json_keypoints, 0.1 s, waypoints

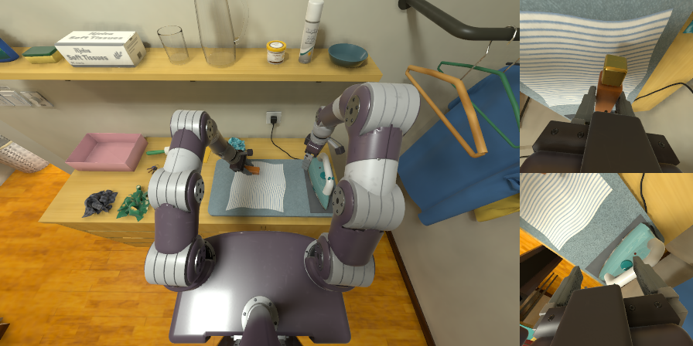R 469 -221 1123, -1 0 -100, 81 -59 0, 94. L 509 54 981, 8 -49 -87, 97 -17 19, 38. Base. Head 0 57. Camera 14 0 1722, 54 0 -84, 0 -100 0
{"right": {"points": [469.2, -220.2, 1243.3, 422.5, -187.0, 1123.5, 514.6, -254.2, 1123.2]}, "left": {"points": [499.2, 113.4, 1085.2, 536.7, 49.3, 986.7, 481.1, 59.1, 975.8]}, "base": [0.0, 0.0, 0.000], "head": [0.001, 1.000]}

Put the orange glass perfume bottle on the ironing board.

{"right": {"points": [488.1, -214.1, 1233.0, 438.5, -186.0, 1113.0, 537.4, -242.7, 1113.0]}, "left": {"points": [499.2, 58.9, 1066.2, 507.2, 1.2, 960.8, 487.2, 2.2, 960.6]}, "base": [0.3, -0.7, 0.000], "head": [0.003, 0.997]}
